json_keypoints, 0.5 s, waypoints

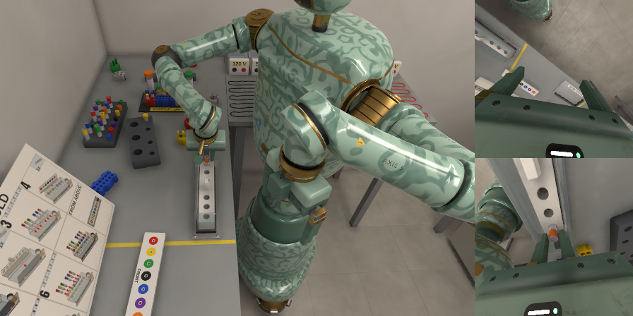R 326 -72 91, -11 -22 -97, 89 -45 0, 22. L 355 330 327, 1 0 -100, 0 100 0, 110. Base. Camera 619 559 805, -38 -59 -72, -87 50 5
{"right": {"points": [339.4, -45.6, 207.5, 307.5, -62.9, 91.2, 345.1, -81.6, 91.3]}, "left": {"points": [354.7, 329.6, 447.0, 355.4, 394.6, 327.0, 355.5, 264.6, 327.0]}, "base": [0.0, 0.0, 0.000]}

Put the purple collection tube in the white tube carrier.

{"right": {"points": [344.9, -56.8, 264.2, 313.4, -74.8, 147.9, 351.5, -92.6, 147.9]}, "left": {"points": [355.0, 329.6, 447.1, 355.6, 394.6, 327.1, 355.7, 264.6, 327.1]}, "base": [0.1, -0.1, 0.000]}
